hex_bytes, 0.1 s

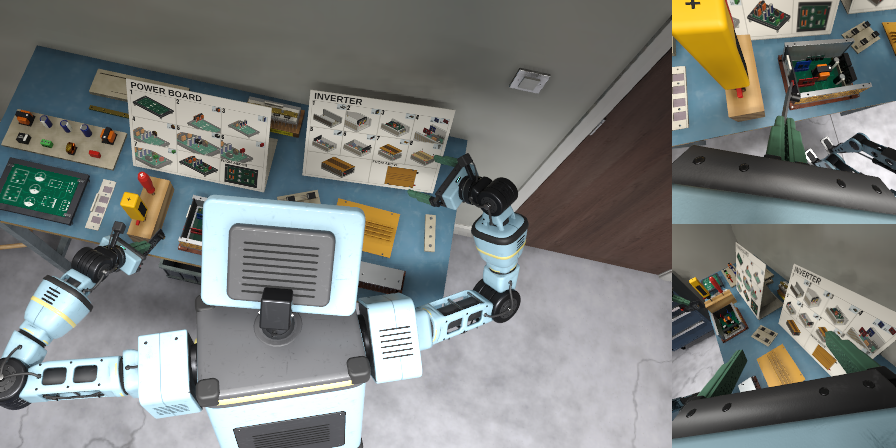R 311 1361 629, -66 57 49, 59 -1 80, 110. L -429 1581 500, 35 80 49, 82 0 -57, 2. Base. Camera 1738, 6 94 34, 100 -6 0

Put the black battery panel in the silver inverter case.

8008008008008008000008AC8CB8828338067B3FF1800800800
